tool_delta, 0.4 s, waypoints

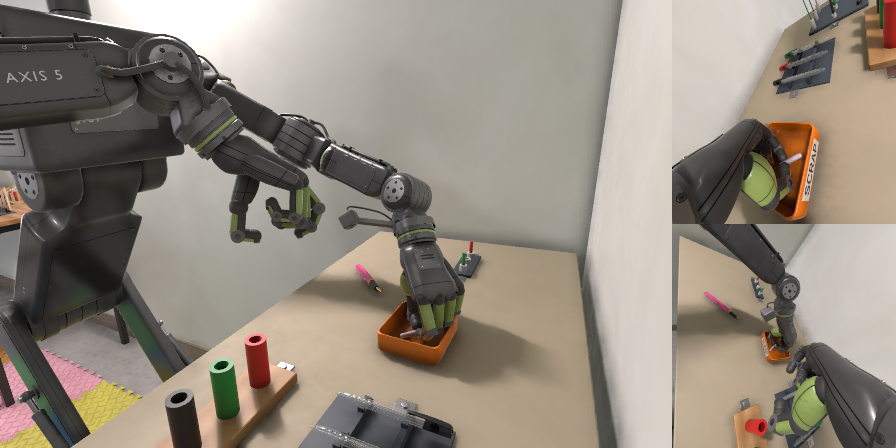R -79 150 453, -1 100 -4, 96 2 28, 25, tips 17 19 106, 16 75 107, 7 44 74, -10 40 66, -21 39 60. L 113 324 502, 0 100 -1, -18 1 98, 0, tips 17 -35 106, 19 -52 108, 6 -44 66, -10 -42 59, -22 -41 54. Base. Camera 1087, -1 27 96, 100 4 0

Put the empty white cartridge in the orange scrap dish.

R499501501500500500499t500500500i500500500m500500499r500500500l500500500 L500501504499500500501t500496499i501506496m500500499r500500498l501500499 B500500500
